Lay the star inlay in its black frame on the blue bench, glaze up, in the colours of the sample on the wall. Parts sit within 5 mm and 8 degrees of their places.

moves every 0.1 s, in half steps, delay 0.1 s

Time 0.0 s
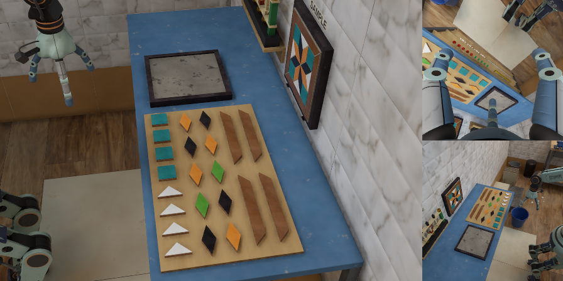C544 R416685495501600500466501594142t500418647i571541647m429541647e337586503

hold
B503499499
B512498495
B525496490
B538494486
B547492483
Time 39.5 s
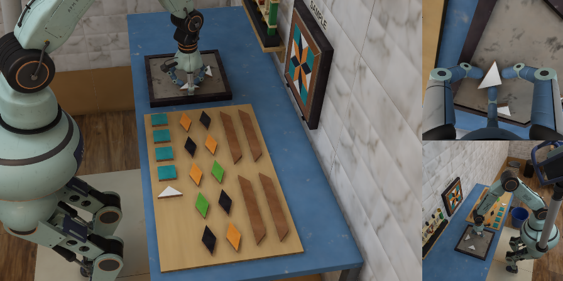C544 R490747572501600500484500599036t500473632i523513632m478513632e449615540

R500474480
R497472460
R494476434
R492484414
R491490403
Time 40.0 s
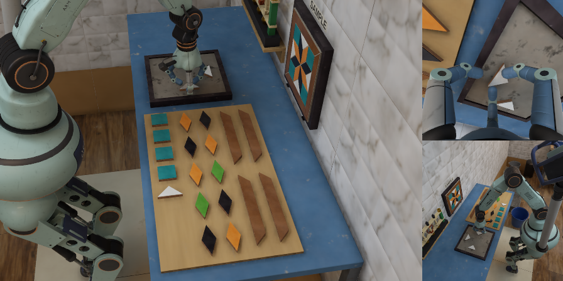C544 R489741564501600501484500599037t500473632i523513632m477513633e446609534

R491496399
R492500396
R491500397
R490500395
R491500397
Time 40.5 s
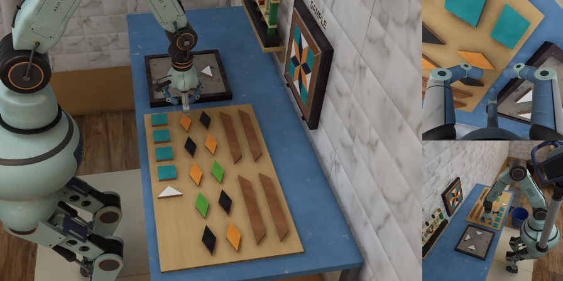C544 R486740536501600501484499599037t500473632i523513632m477513633e444603521

R492500394
R491500397
R491500397
R491500397
R492500396
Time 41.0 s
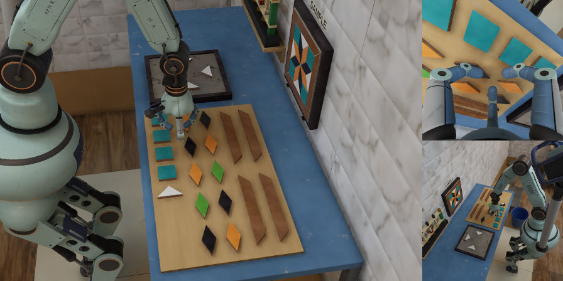C544 R484740508501600501484499599037t500473632i523513632m477513633e443601509

R492500396
R491502399
R491504399
R492510405497498499500
R493518411
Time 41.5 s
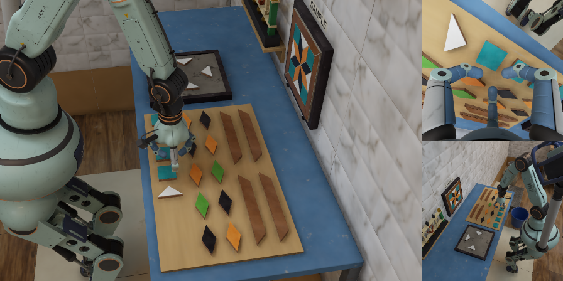C544 R481741479501600501484499599037t500473632i523513632m477513633e443602496

R495522426
R496520443
R497514464
R498510481
R499506494
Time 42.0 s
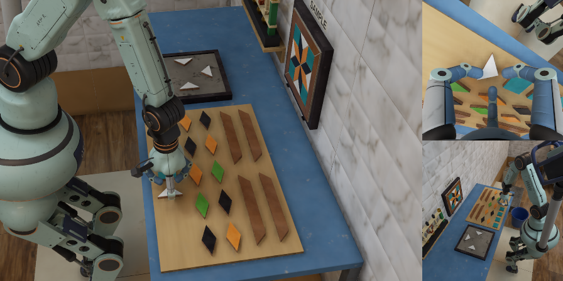C544 R480745461501600500483500599037t500473632i523513632m477513633e446606486

hold
R500500500
hold
hold
hold
R500514500
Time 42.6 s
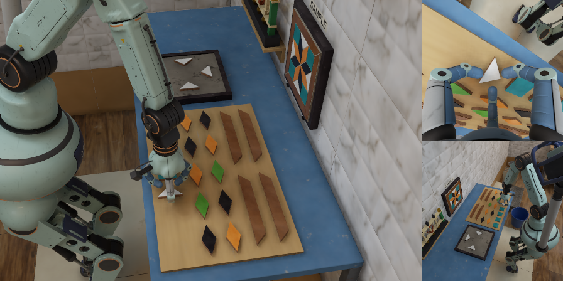C544 R479746460501600499483501599037t500473632i523513632m477513633e446607485

R500528500
R502522499
hold
hold
hold
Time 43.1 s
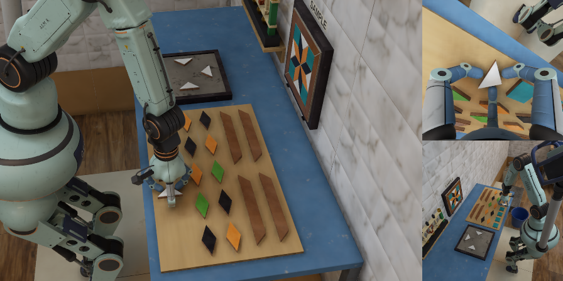C544 R480750460501600500483501599037t500473632i523513632m477513633e449609484

Rt500512500i490495500m510494500
hold
Rt500506500i495497500m506497499
Rt500499498i499499498m502499497
Rt500501497i496497496m504497495
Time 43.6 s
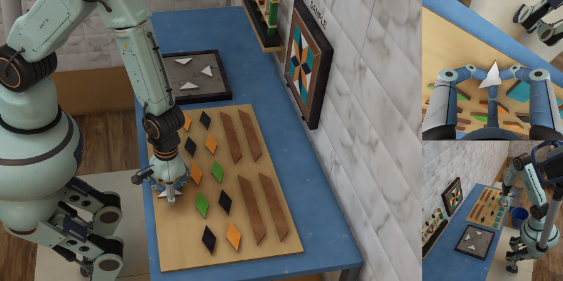C544 R480750460501600499483501599025t500480634i518510634m482511634e449609484

Rt500502497i495497496
Rt500505498i494497497m506497497
hold
hold
R500490500
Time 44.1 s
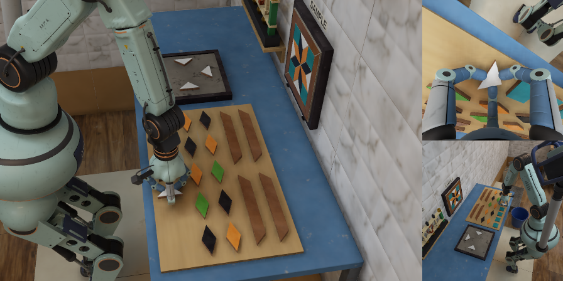C544 R480750460501600499483501599024t500480632i518510632m482510632e449609484

R499480503500502500500
R498474521500508500500
R497472543501514502500
R496470568501524502500
R491470587500532500500
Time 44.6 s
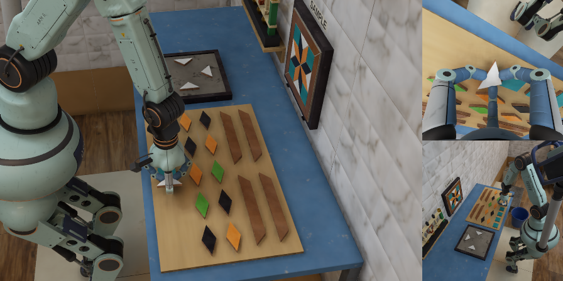C544 R479744467501600500491500600024t500481632i518510632m482510632e446605488

R490478599500536500500
R490488603500536500500
R491496607500538500500
R491498607503540501500
R491500607503540501500
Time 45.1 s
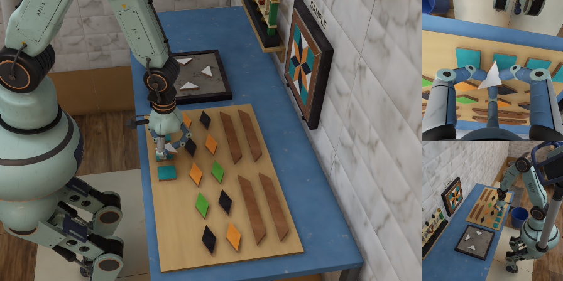C544 R477740494501600498525501597024t500481632i518510632m482511632e440599502

R490500608502540499500
R490500610502540499500
R491500607503538501500
R492500609503540501500t500503498i494496496m505496497
R493500606502538499500
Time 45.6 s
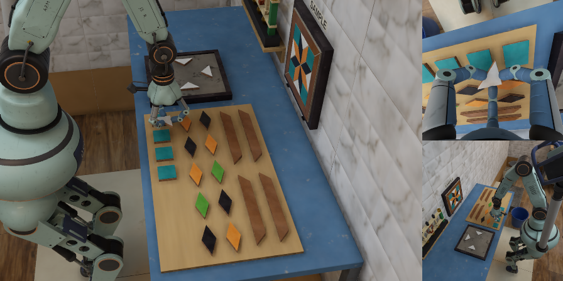C544 R474740523501600499558501581024t500481632i518510632m482511632e438599515

R491502607502538499500
R491502607503540501500
R491502607503540501500
R491502607503538501500
R490500610502540499500
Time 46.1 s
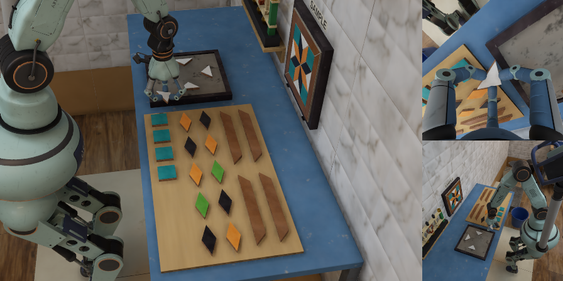C544 R472740552501600499583500555024t500480632i517510632m482510632e438601527

R492500604500538500500
R493504600503536501500
R493510591503534501500
R494514575502528499500
R498516558502520499500
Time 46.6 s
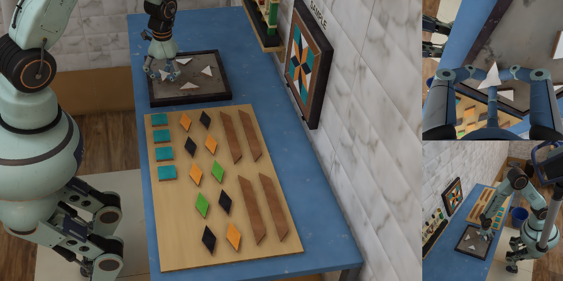C544 R470741579501600499597500525024t500480632i517510632m482510632e438606541

R497514537503512501500
R497512519501506502500
R501506506500504500500
hold
R500500500502500499500
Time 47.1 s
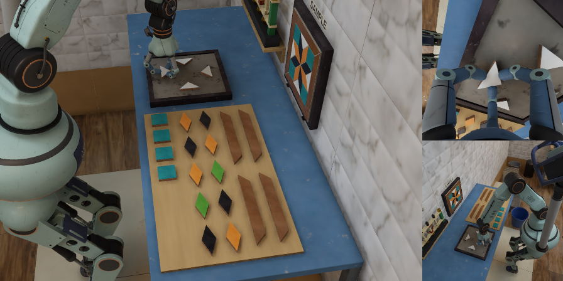C544 R470744587500600500599500516024t500480632i517510632m482510632e439610547

hold
hold
R499514498500498500500
R499526498
R500520500500498500500
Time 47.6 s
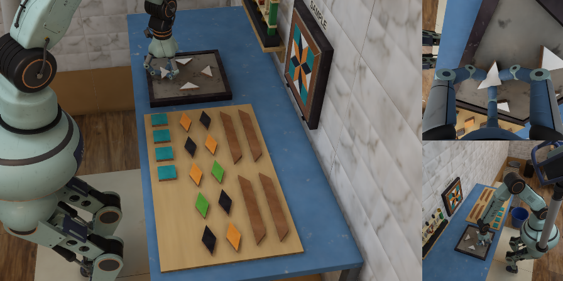C544 R469746586500600500599499517024t500480632i517510632m482510632e440611548

hold
hold
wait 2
Rt500502499i497497498m503498498
Rt500499500i499500500m501500500
Rt500498500i502501500m498501500
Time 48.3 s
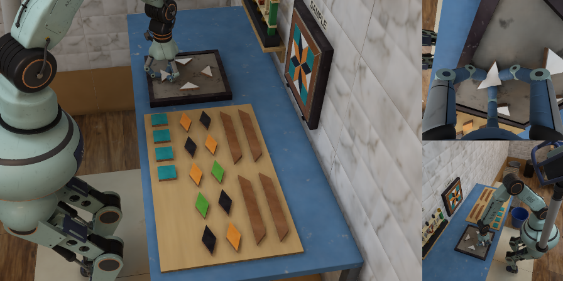C544 R469747586501600500598499517024t500480632i517510632m482510632e441612549

Rt500496500i504502500m496502500
Rt500490500i509505500m491505500
Rt500491501i508505500m492505500
hold
hold
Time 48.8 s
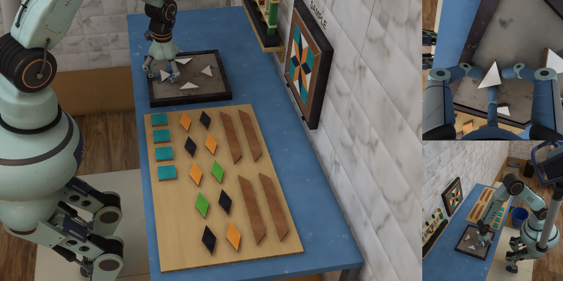C544 R469747586501600500598499517041t500471632i524514632m475514632e441612549

hold
hold
R500496500
R500486500
R502478490
R508474474499500503500
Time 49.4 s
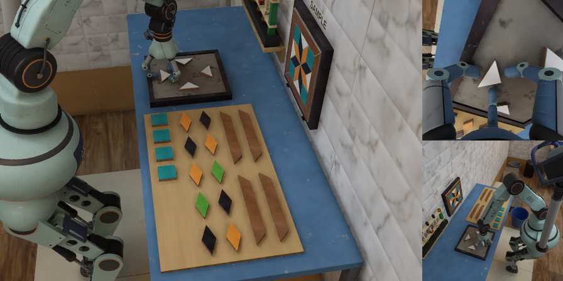C544 R469746586501600500598499517047t500469633i527516632m473516632e440611548

R517474455
R526478436499500503500
R528488421500500504500
R530496416500500504500
R530500412498500505500
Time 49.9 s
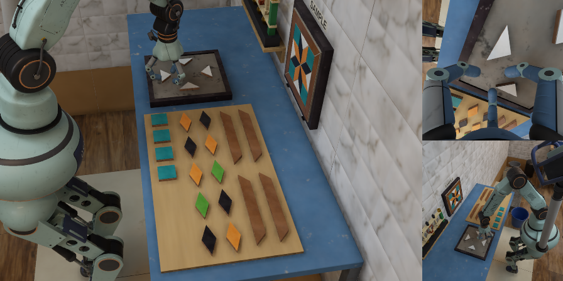C544 R474740573498600500598502517047t500469633i527516632m473516632e440606539

R532500411498500505500
R532500411497502503500
R531500413497502503500
R531504413498500505500
R527514420
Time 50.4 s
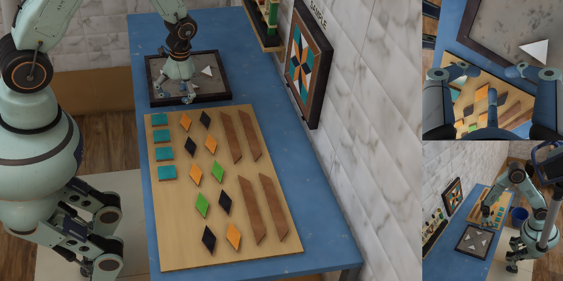C544 R483740548494600499598506517047t500469633i527516632m473516632e444605527

R524520432499500503500
R519520445
R515516460498500501500
R509512476
R504508489498500501500
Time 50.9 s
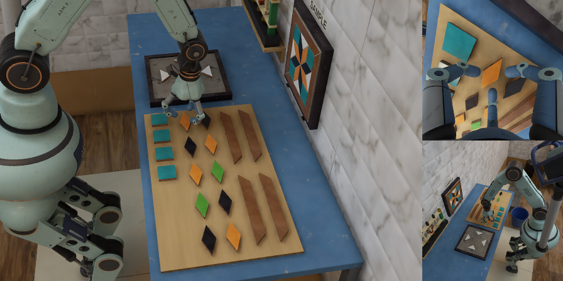C544 R488745531491600499598509517047t500469633i527516632m473516632e450608520

hold
hold
hold
hold
hold
R501514502
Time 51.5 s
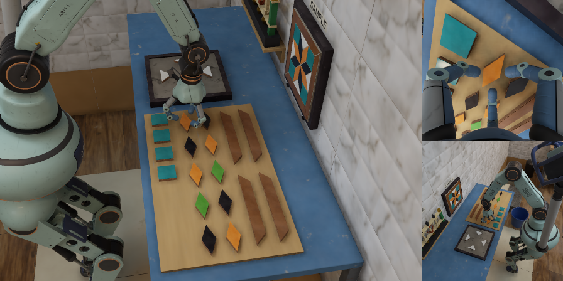C544 R489746530490600498598510517047t500469633i527516632m473516632e451609520

R499528503
R499522503
R500506500
hold
hold
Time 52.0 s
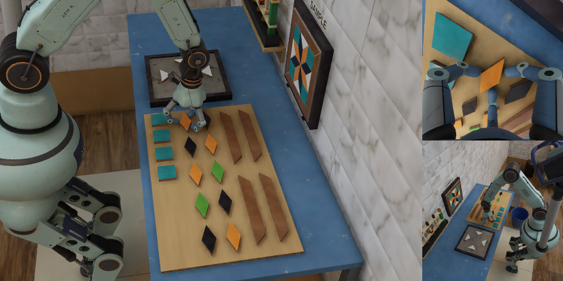C544 R489750530490600498598510517047t500469633i527516632m473516632e454612521

Rt500505500i495497501m505497500
Rt500511500i490494501m510494500
Ri490494500m510494500
Rt500508500i493496500
Rt500501498i498498497m502498497
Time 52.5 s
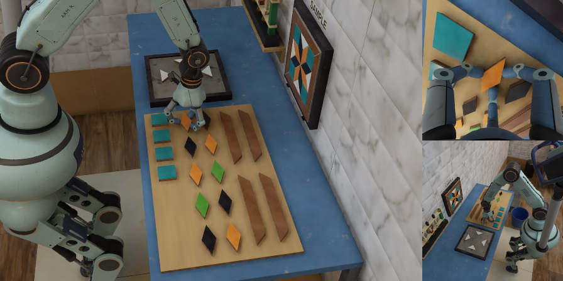C544 R489749530490600498598510517036t500474634i522514635m478514634e454611521

Rt500503496i495495494m505496495
Rt500504496i494494494m506495494
Ri495495496m505495496
Rm503496497
Rm503495498
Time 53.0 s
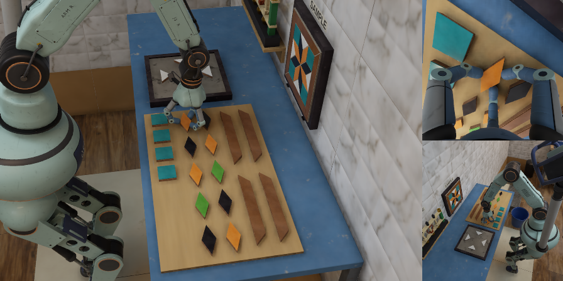C544 R489749530490600498598510517034t500473633i520513632m480513632e454612521

hold
R500500500
R500492500
R499482503
R499474518500502500500i498495498m502495498
R501470537501506502500
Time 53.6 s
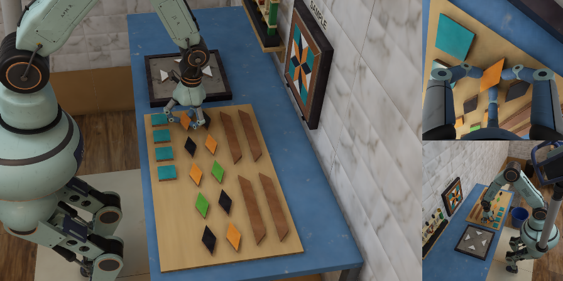C544 R489748530490600498598510517034t500473633i520513632m479513632e453610521

R503470560502510504500
R504472577500514504500
R503478589500514504500
R503484593502514504500
R501492594502516504500
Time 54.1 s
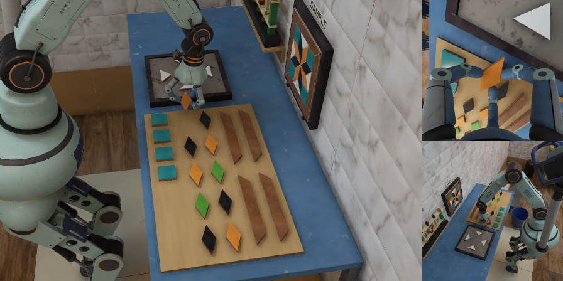C544 R489740547487599499599513507034t500473633i520513632m479513632e449609527

R500498592502516504500
R502500596502516504500
R502502596500516504500
R503502593500514504500t500506496i499495498m501495498
R502500591502514504500
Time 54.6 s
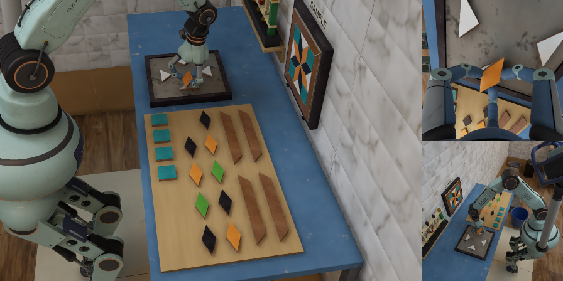C544 R490739573484599501598516492034t500473633i520513632m479513632e450615538

R502502587502514504500
R501506581502514504500
R501510565502512504500
R502514552501508502500
R501514532500504500500
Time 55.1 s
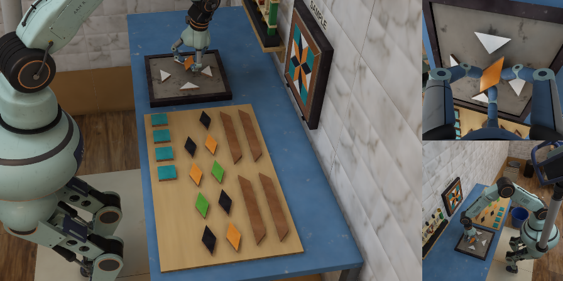C544 R490740595481598504596520480034t500472633i520512632m479512632e452623549

R500512515500504500500
R501506506
hold
hold
hold
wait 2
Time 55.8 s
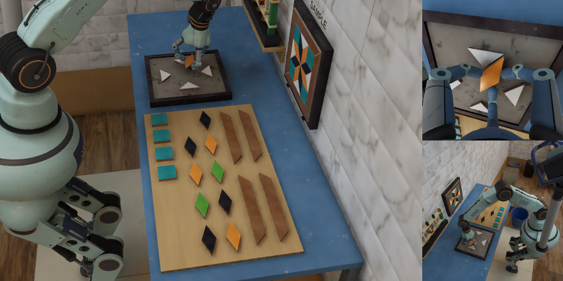C544 R490743600480598504595520477034t500472633i520512632m479512632e453627552

hold
R499504498
R501508497
R501516497
R502520499
R500514500
hold
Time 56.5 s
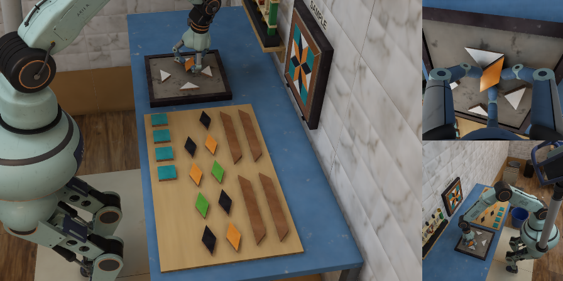C544 R490746600480598504595520477034t500472633i520512632m479512632e454628553

hold
R500500500
Rt500505497i500497499m501496499
Rt500502499i500499500m500499500
Rt500499500i501501500m499501500
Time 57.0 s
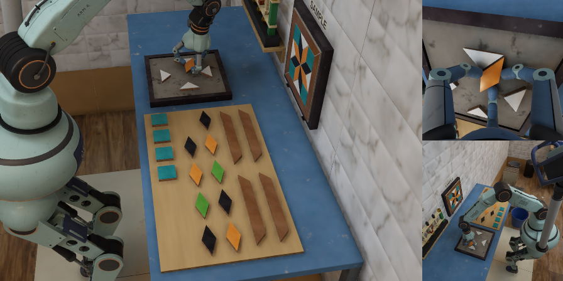C544 R490746600481598504595520477035t500473633i521512632m479512632e454629553

Rt500496500i503502500m497502500
Rt500494500i504503500m496503500
Rt500496500i505503500m496502500
Rt500499500m497502500
Rt500501500
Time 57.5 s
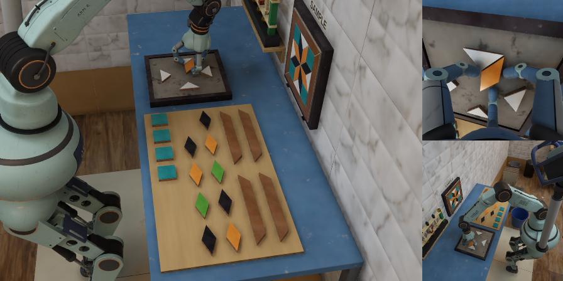C544 R490746600481598504595520477044t500468633i525515632m475515632e454629553

R500498500i501500501m498501501
R500490500
R501482497
R504474480500498500500
R508472459500496500500
R512482435500496500500
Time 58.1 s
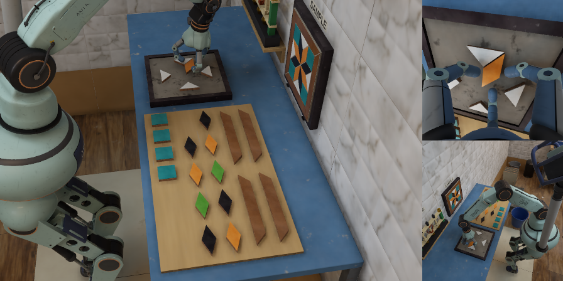C544 R491743598481598504595520478046t500469633i526515633m473516633e453626551

R516492418502494499500
R516498405501494497500
R516500400499494498500
R517500398499494498500
R519500397499494498500
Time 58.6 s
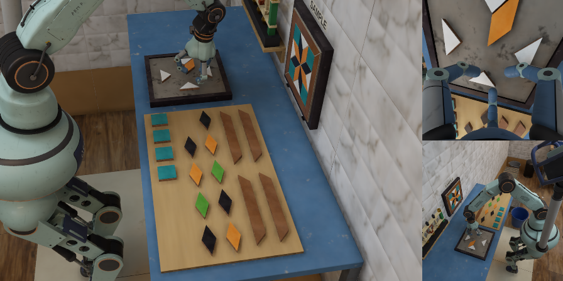C544 R494740576482598504597519483046t500469633i526515633m473516633e454619540

R518498400499494498500
R518498400499492498500
R516500400497492499500
R516500400497494499500
R518500400499494498500
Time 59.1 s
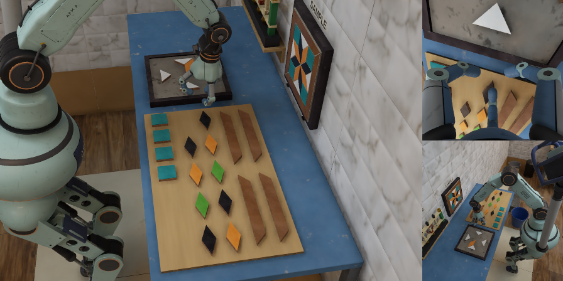C544 R499740548483598503598517489046t500469633i526515633m473516633e455614526

R518500400499494498500
R518500400499494498500
R519500401499494498500
R518500400499492498500
R517502398497492499500
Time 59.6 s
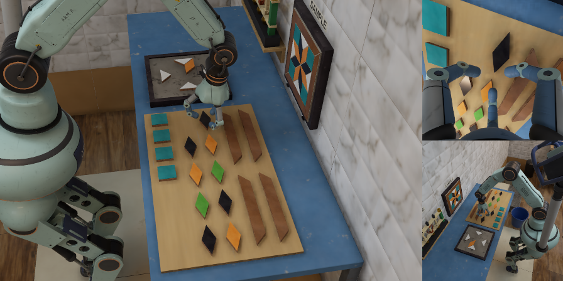C544 R504740521484599503599516495046t500469633i526515633m473516633e457613514

R517502398497494499500
R519500401499494498500
R518500400498494496500
R517500398498494496500
R518500400499494498500
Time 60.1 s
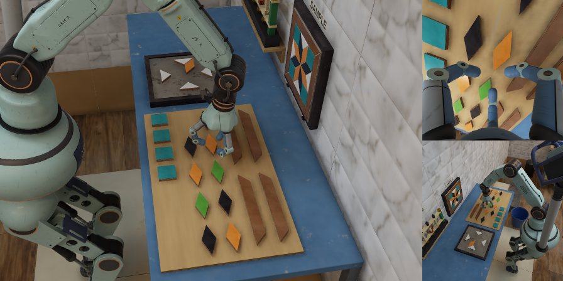C544 R509740493486599501599514501046t500469633i526515633m473516633e459615502

R518500400499494498500
R518500400499492498500
R517502402497492499500
R518502400497494497500
R518500400498494496500
